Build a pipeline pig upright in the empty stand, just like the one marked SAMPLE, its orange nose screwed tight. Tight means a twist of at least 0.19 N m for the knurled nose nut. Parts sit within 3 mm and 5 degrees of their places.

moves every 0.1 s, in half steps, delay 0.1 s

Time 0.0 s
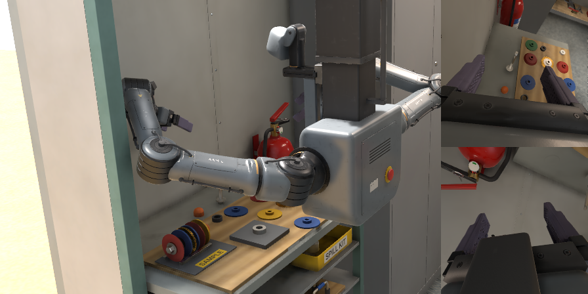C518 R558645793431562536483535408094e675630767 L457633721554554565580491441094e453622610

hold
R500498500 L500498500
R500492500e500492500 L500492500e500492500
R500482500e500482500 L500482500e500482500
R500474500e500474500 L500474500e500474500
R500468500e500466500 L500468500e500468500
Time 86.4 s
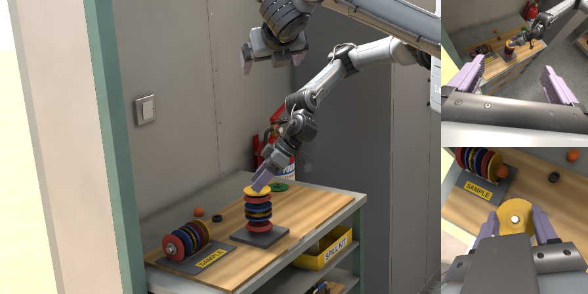C518 R514666670435576502503500600056e594592738 L521559562493554584599491514094e596548480

R514462535501508502500
R480458555501508502500
R449464567500510500500
R429476572500512500500
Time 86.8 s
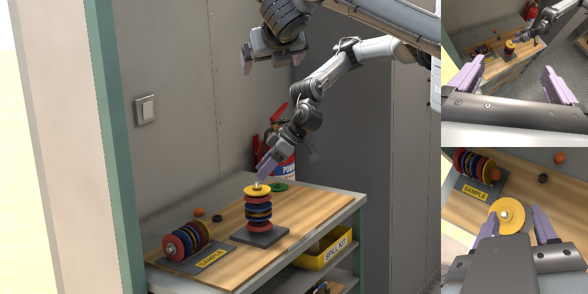C518 R514658679434575506509500600056e598587741 L521559562493554584599491514094e596548480

R425490573501512502500
R427510572501512502500e488496496
R430532567501512502500
R436550561501510502500
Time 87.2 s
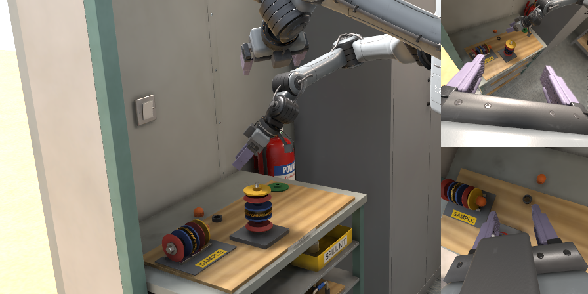C518 R497658695434574512518500598056e595587739 L521559562493554584599491515094e596548480

R445568556501510502500
R450576552501508502500
R454582547501508502500
R456586544501508502500
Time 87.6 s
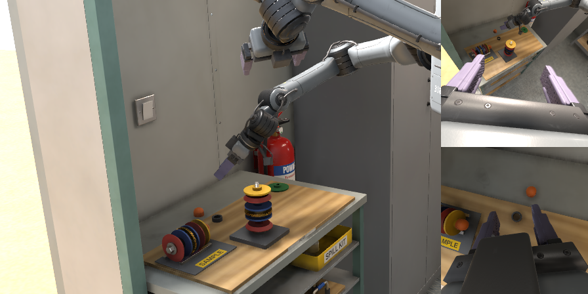C518 R485673708435574517525500597056e590594734 L521559562493554584599491514094e596548480

R456586544500506500500
R457582542500506500500
R462578538501508502500e462540449
R470566531501506502500
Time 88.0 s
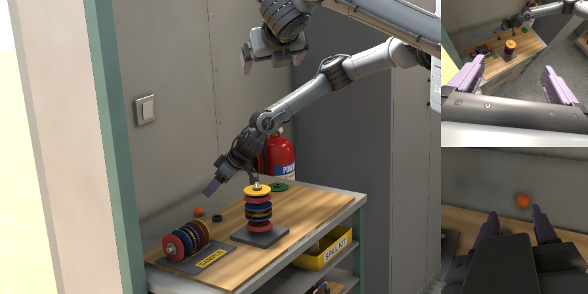C518 R475691718436574520530500595056e582604724 L521559562493554584599491514094e596548480

R476544523
R487528513500502500500
R495512504
hold
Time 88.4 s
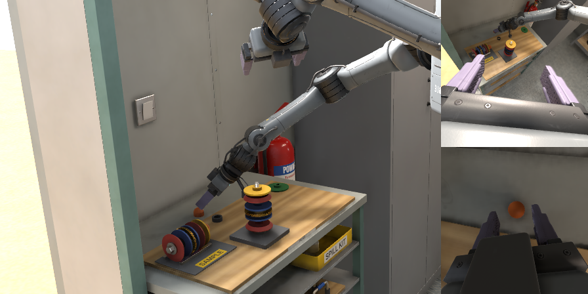C518 R470700722436573522533500595056e579608718 L521559562493554584599491514094e596548480

hold
R485518507
R470534512
R472536505
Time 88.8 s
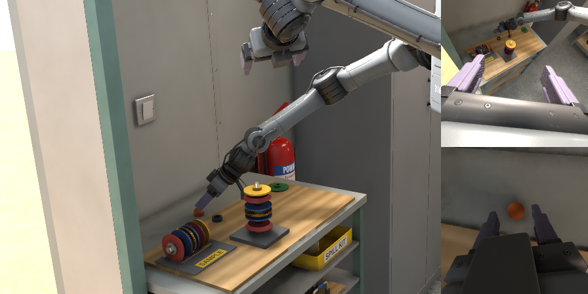C518 R468703723436573522533500595056e575611712 L521559562493554584599491514094e596548480

R483530506
R493520504
hold
hold
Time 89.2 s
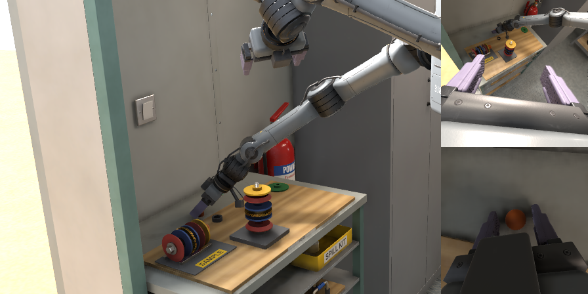C518 R465708724436573522533500595056e572614704 L521559562493554584599491514094e596548480

hold
R500500500500500500460
R500500500500500500460
R500500500500500500460
hold
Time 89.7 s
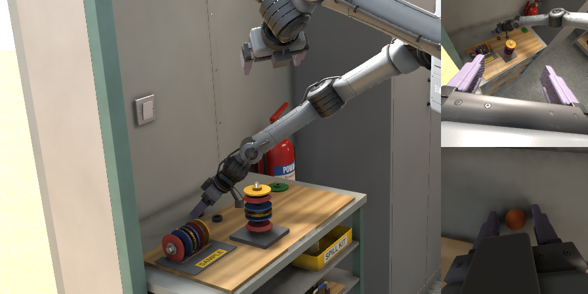C518 R465708724436573522533500595044e572614705 L521559562493554584599491514094e596548480

R500500500500500500460
R500500500500500500490
R500496500500500500490
R500478500500500500490
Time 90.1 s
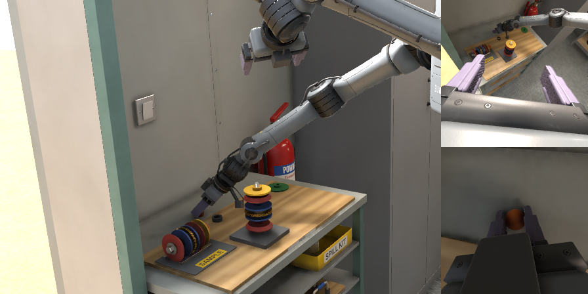C518 R465708724436573522533500595032e572614705 L521559562493554584599491514094e596548480

R500456500500498500500
R503432497500496500500
R509418489500496500500e525448570
R522414476500494500500e529446568
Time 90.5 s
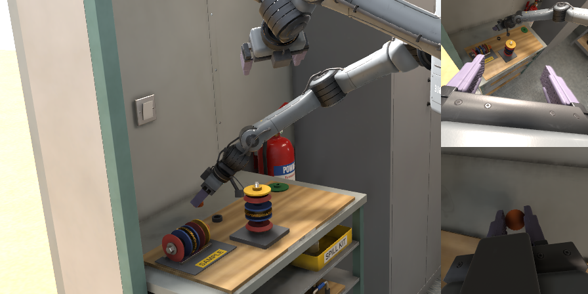C518 R466694723435573521531500595032e577605718 L521559562493554584599491514094e596548480

R533418460500492500500e538450563
R546432447500490500500
R551444439500490500500
R556452433499490498500
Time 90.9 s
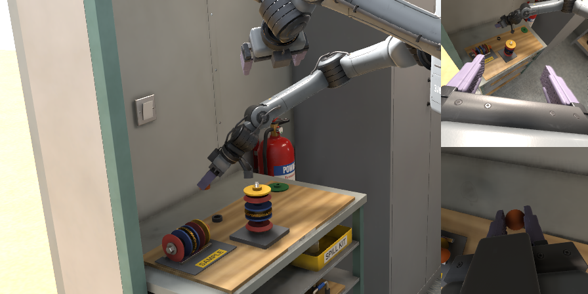C518 R475678712434573517524500597032e585596730 L521559562493554584599491514094e596548480

R559454430499488498500
R559456430500488500500
R559456430498490501500
R559456430497490499500
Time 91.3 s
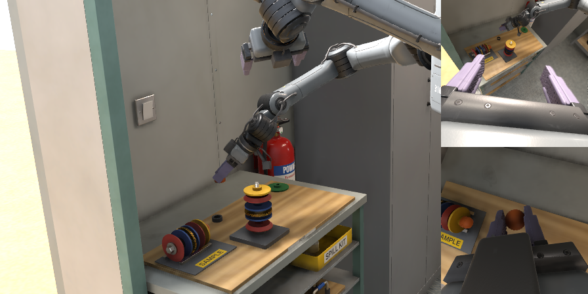C518 R488667697432573511516500599032e592591736 L521559562493554584599491514094e596548480

R560458432499490498500e510478511
R561460429500490500500
R560468428500490500500
R559484430499490498500
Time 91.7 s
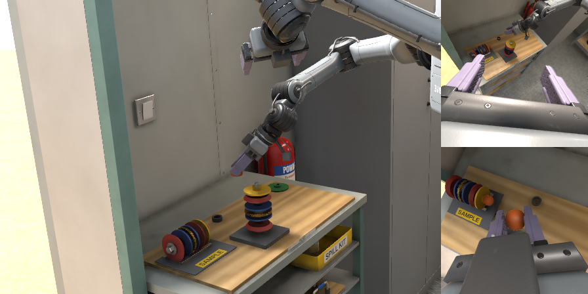C518 R502659681432573506508500600032e594588738 L521559562493554584599491514094e596548480

R553498438499492498500
R541506451
R527508466500498500500
R513506483
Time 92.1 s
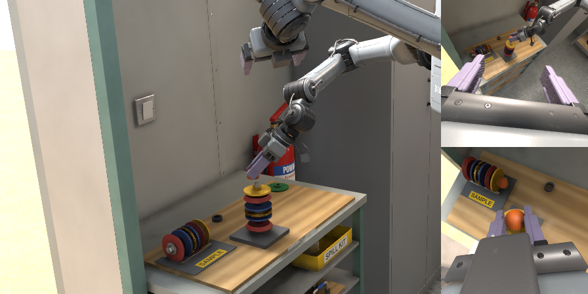C518 R511659670432573503504500600032e593590737 L521559562493554584599491514094e596548480

hold
hold
hold
Re496490501
Re492482501
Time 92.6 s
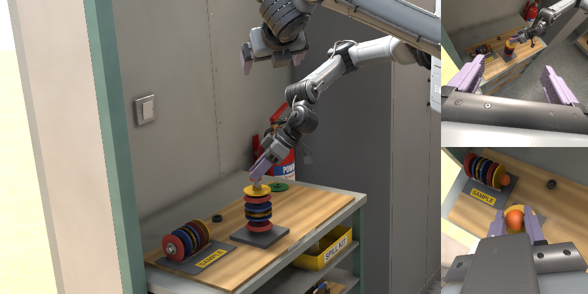C518 R512659670432573503504500600032e592589737 L521559562493554584599491514094e596548480

Re489478497
Re487474500
Re487474500
Re489478497
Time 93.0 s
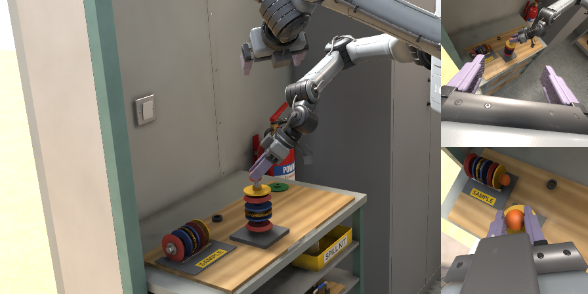C518 R512659670432573503504500600032e590584737 L521559562493554584599491514094e596548480

Re488478496
Re487476494
hold
hold
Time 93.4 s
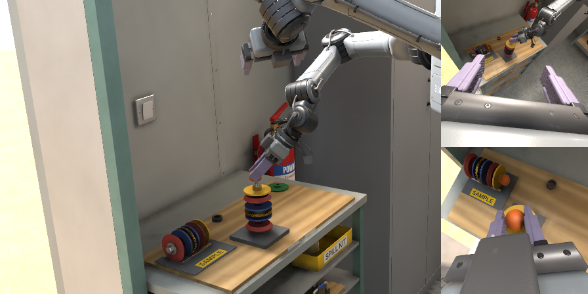C518 R512659670432573503504500600032e587580736 L521559562493554584599491514094e596548480

hold
R501502502
R503506503
R505510503
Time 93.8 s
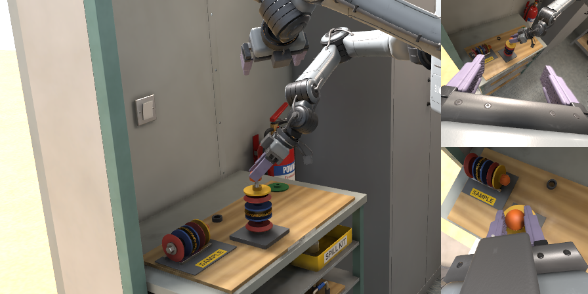C518 R512660670432573503504500600032e588580736 L521559562493554584599491514094e596548480

R504510501
R502510499
R500512500
R500512500
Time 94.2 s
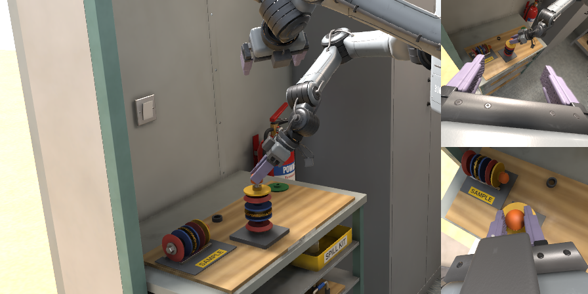C518 R513662670432573503504500600032e588581736 L521559562493554584599491514094e596548480

R500510500
R500500500
hold
hold
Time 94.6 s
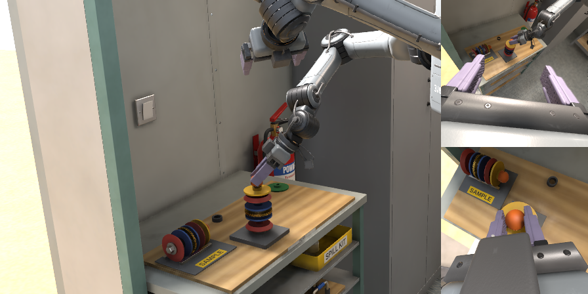C518 R513663670432573503504500600032e588582736 L521559562493554584599491514094e596548480

hold
hold
hold
R500500500500500500520
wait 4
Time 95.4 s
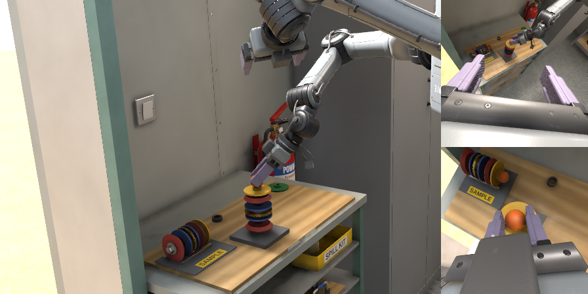C518 R513663670432573503504500600052e588582736 L521559562493554584599491514094e596548480

hold
hold
R500502500500500494500
R500504500498500482500
R500502500499500473500
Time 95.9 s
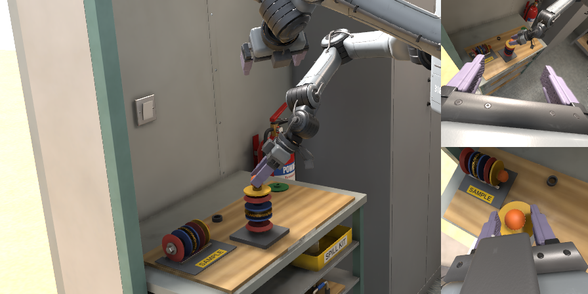C518 R513664670435576502504500600052e586581735 L521559562493554584599491514094e596548480

R501502502500500468500
R502504499499500465500
R502504499498500463500
R502504499499500465500
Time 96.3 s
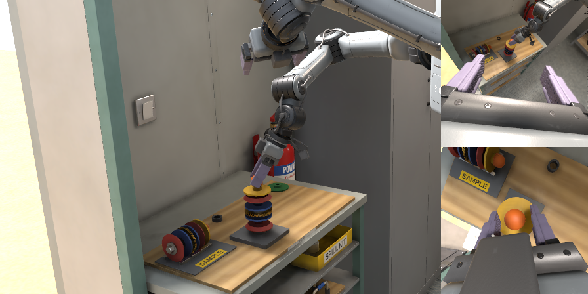C518 R513664670456590501504500600052e579579730 L521559562493554584599491514094e596548480

R504502499499500465500
R504502501499500465500
R503502501499500465500e462490462
R502500499499500466500
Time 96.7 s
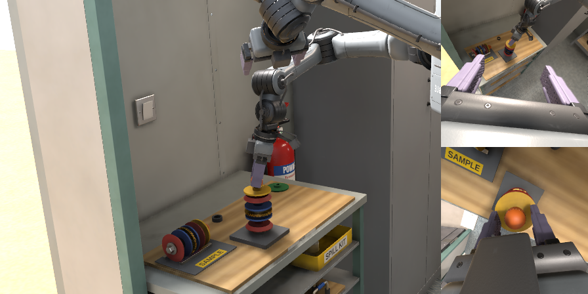C518 R514665670482598500504500600052e571578722 L521559562493554584599491514094e596548480

R503500497499500471500e461480458
R503500497502472480500e472460467
R501498502502428493500e482446478 Le500500500
R499500503499402498500
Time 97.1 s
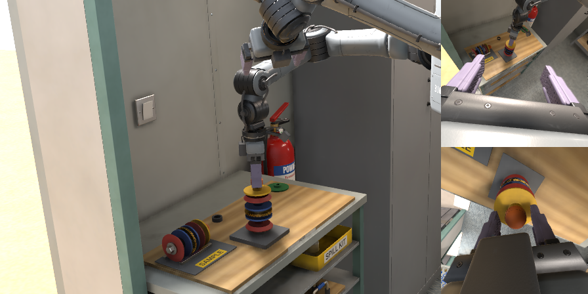C518 R514665670500600500487500599052e565570715 L521559562493554584599491514094e596548480

R500500500500396500500e497476497
R500500500500394500500
R500500500500394500500
R500502500500396500500
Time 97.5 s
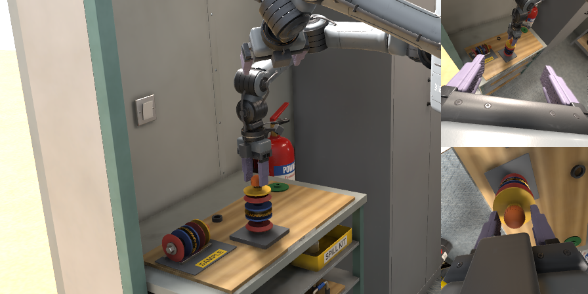C518 R514665670500600500420500560052e565566714 L521559562493554584599491515094e596548480

R500500500500396500500
R500500500500394500500
R500500500500394500500
R500498500500396500500e497480492
